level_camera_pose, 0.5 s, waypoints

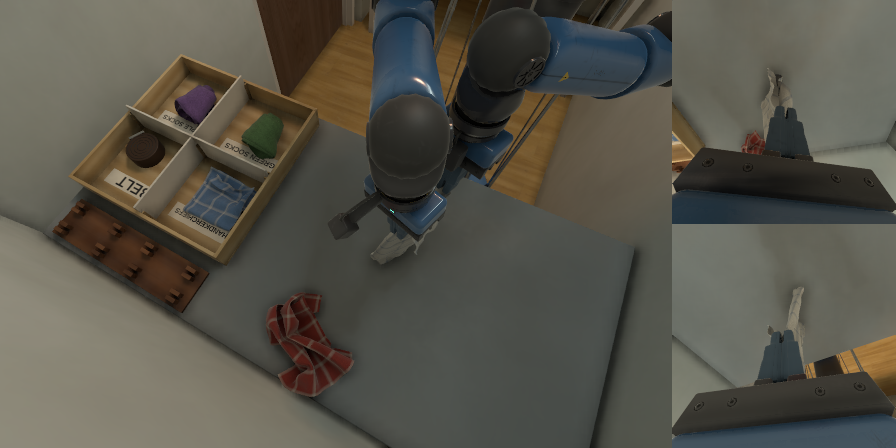R 79 479 188, 11 99 0, -68 8 73, 3. L 158 479 264, -2 99 -11, 68 -7 -73, 2. Base. Camera 731, -4 93 37, 100 4 0
R520620297511599500432508573003 L540620316498599489568493427002 B500500500

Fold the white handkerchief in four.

R516612298515599493449514585001 L540612312499599483551486415005
